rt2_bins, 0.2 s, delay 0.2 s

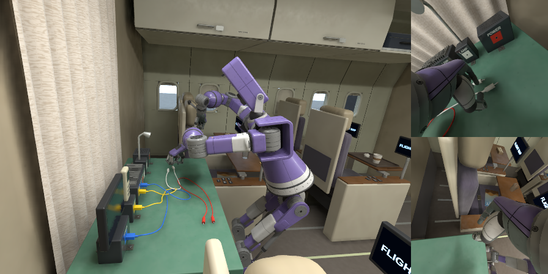R 423 -297 193, 28 25 -93, -32 -89 -34, 13, tips 15 27 124, 15 67 125, 6 44 74, -10 40 66. L 521 -77 30, 0 0 -100, -91 -40 0, 12, tips 18 -28 106, 18 -66 108, 6 -43 74, -10 -40 66. Base. Camera 335 1083 569, 1 -96 -29, -100 -3 6

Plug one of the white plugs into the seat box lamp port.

0 128 128 128 128 128 128 221 128 128 128 128 128 128 128 128 128 128 128 128 129 128 120 128 128 128 239 128 124 128 128 132 128 128 128 128 128 128 128 128 128 128
